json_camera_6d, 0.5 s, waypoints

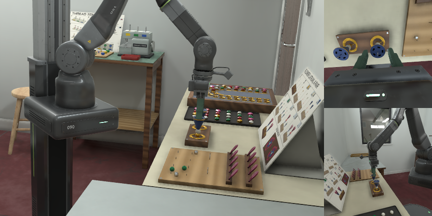R 130 17 1597, -6 96 27, -15 26 -95, 52. Base. Camera 538, 6 -96 -27
{"arm": {"position": [0.130, 0.017, 1.597], "rotation": [0.987, 0.096, -0.130, -0.150, 0.258, -0.954], "gripper": 0.052}, "base": [0.000, 0.000, 0.000]}

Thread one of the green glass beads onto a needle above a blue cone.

{"arm": {"position": [0.109, 0.027, 1.498], "rotation": [0.987, 0.095, -0.129, -0.149, 0.262, -0.953], "gripper": 0.022}, "base": [0.001, 0.000, 0.000]}
